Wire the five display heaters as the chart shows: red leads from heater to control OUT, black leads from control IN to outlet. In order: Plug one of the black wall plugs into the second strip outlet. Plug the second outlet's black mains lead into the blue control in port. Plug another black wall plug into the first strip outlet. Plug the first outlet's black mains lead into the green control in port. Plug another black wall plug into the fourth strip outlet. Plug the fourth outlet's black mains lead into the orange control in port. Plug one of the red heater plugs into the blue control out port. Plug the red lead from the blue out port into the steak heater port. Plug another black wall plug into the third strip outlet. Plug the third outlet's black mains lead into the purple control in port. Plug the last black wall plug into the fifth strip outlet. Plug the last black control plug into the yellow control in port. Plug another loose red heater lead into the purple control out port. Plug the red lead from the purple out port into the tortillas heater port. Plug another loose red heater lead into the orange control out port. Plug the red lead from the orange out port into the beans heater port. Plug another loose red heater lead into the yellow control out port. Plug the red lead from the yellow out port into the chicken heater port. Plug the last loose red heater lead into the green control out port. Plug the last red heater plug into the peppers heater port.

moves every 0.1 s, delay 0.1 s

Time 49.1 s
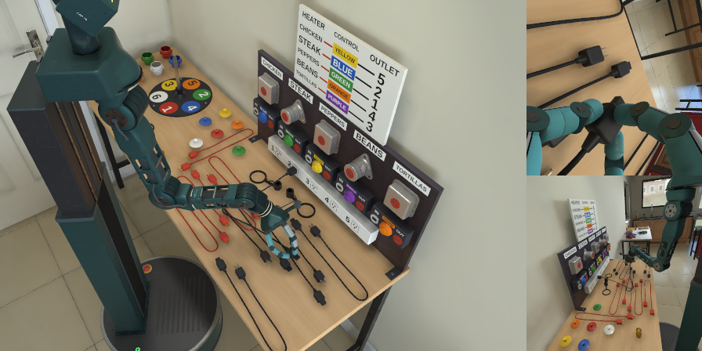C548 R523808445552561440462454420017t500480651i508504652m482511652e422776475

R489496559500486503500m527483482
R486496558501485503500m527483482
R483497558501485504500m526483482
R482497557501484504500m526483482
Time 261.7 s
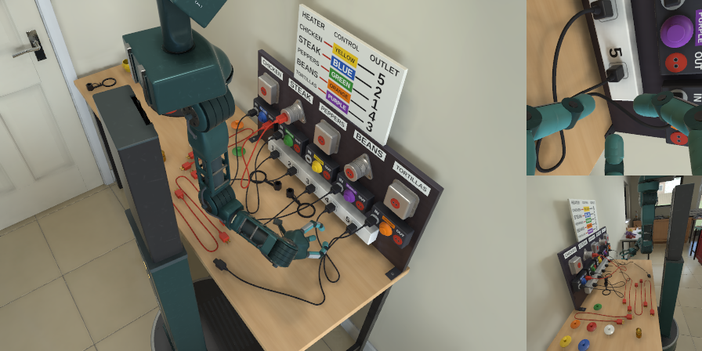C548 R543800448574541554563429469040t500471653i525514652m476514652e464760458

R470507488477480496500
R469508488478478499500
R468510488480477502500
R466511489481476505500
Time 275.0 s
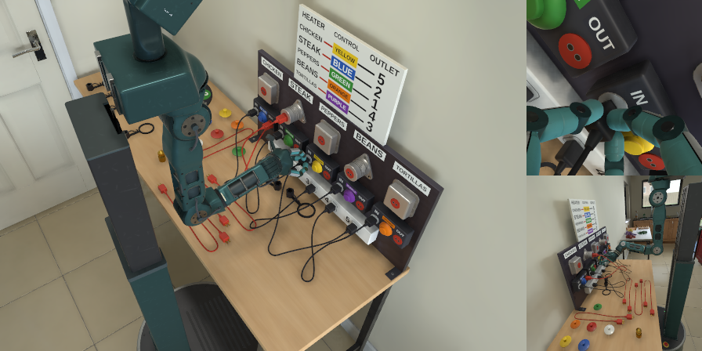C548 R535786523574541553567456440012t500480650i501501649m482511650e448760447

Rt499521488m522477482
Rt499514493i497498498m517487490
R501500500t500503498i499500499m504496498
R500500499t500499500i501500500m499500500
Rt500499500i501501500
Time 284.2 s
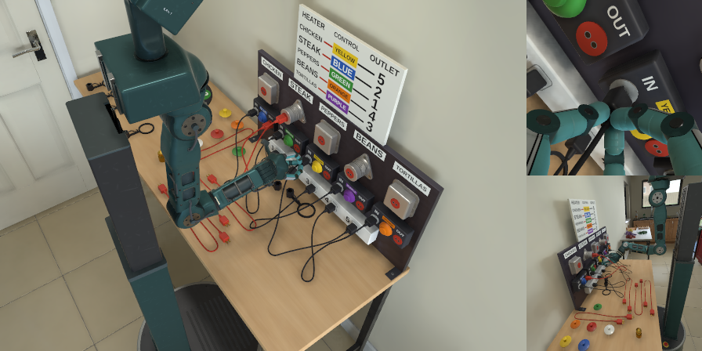C548 R531788520574540554567454441006t500486652i505503647m488507650e443760445

Rt500494500i508504501m494503500
Rt500490500i515509503m491505501
Ri519511505m492505502
Rt500495501i520511506
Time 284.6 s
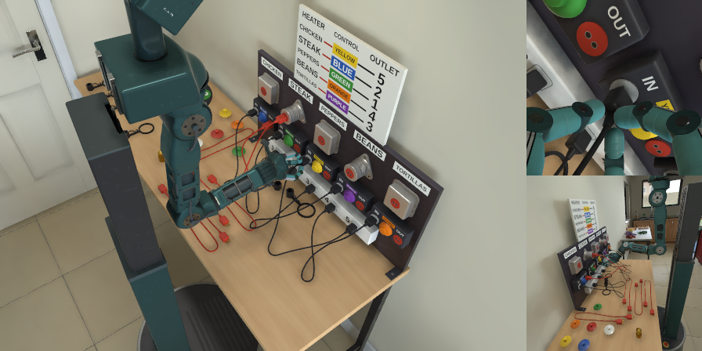C548 R531788520574540554567454441022t500477652i511507647m481511651e443760445

Rt500498501i511506504
R497502498i501501501
R494503496500500499500t500501500m501500500
Rt500502499
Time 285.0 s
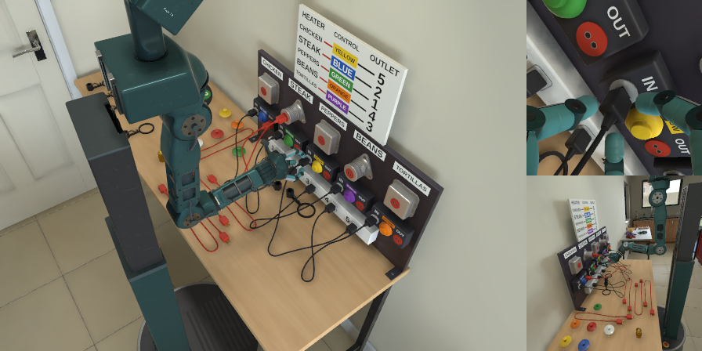C548 R531788520574540554567454441038t500474653i526515653m478513652e443760444

R499500500t500505498i495497498m505497498
Rt500501500i498499500m500500501
Rt500504501i494497500m504498501
Rt500509501i491495501m508496501
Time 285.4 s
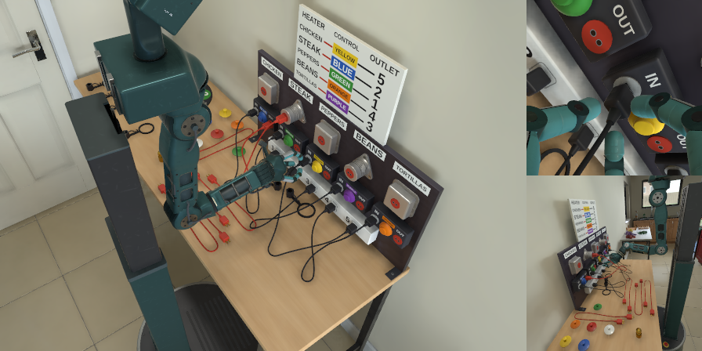C548 R529789519575539554566454441030t500477651i522513652m480511651e442759444

Rt500505500i490494500m504498500
Rt500505500i495497500m505497500
Rt500502499i498499499m502499499
Rt500505498i496497497m507496497
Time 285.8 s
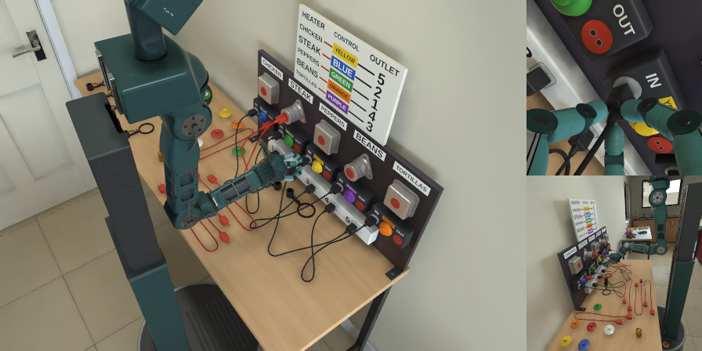C548 R530789519575539554566454441015t500484653i513508653m486508653e442759444

Rt500501499i498499499m502499499
Rt500503499i495497498m505497498
Rt500504498i494497497m506497497
Rt500502499i498499499m503498498
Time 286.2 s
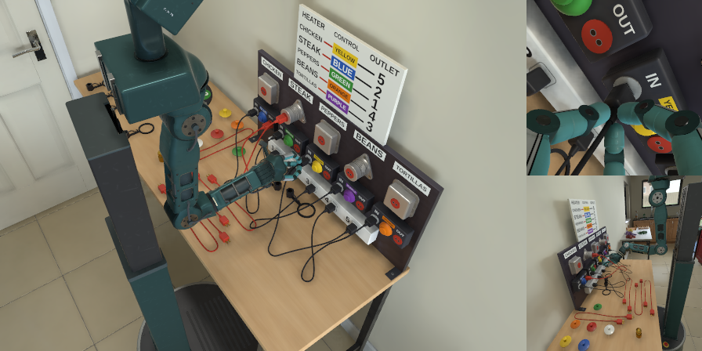C548 R530789519575539554566454441009t500487651i510506651m489507651e442759444

R503499502t500502499i497498499m504498498
R507498505t500501500i500500501m502499499
R510497507t500502500m503498499
R512498508t500503499i500500501m504498498
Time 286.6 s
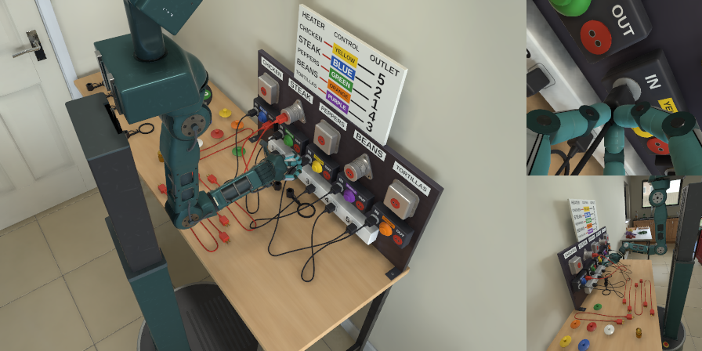C548 R531788520575540554567454441005t500487651i506503649m489506651e443760445

R513499509501500499500t500504498i500500501m506497497
R515500510t500505498i499500500m507496497
R515500511
R515498511t500503499i502501502m505497499
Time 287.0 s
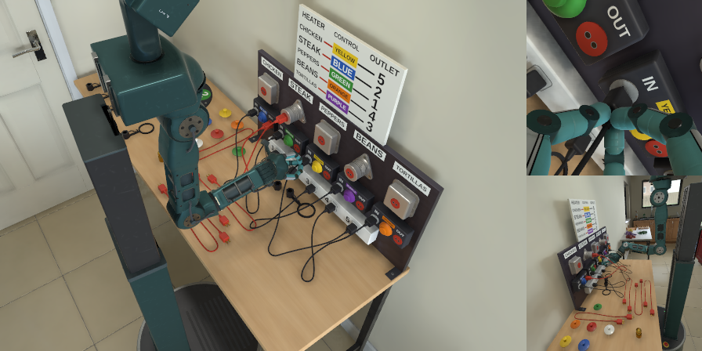C548 R531788520574540554567454441004t500487651i505503648m489507650e445760445

hold
R514497510
R513497509
R510499508
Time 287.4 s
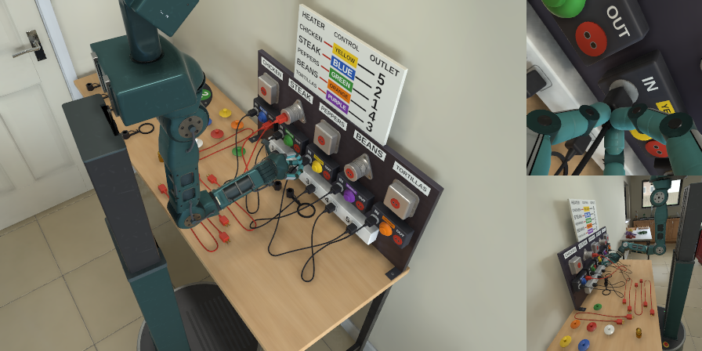C548 R532788520574540554567454441004t500487652i505503648m489507651e445760446

R506501505
hold
Rt500504498i501500500m506497498
Rt500506497i499499499m507496497
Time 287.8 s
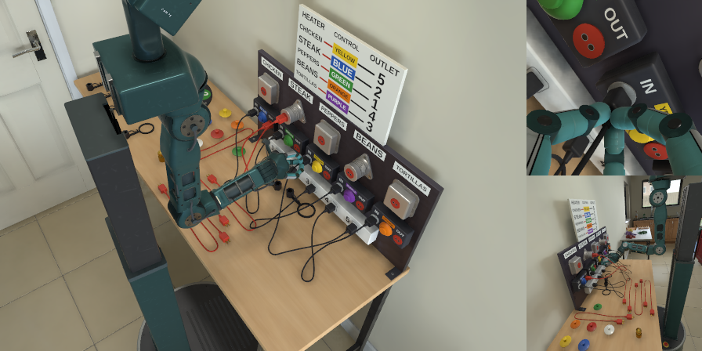C548 R532788520575539554566454441004t500487652i505503648m489506650e445760445

Ri498499499m508495497
R504499503t500503499i499499500m504498499
R499498499t500499500i500500501m500500501
R495494496500500500500i501501500m499501500
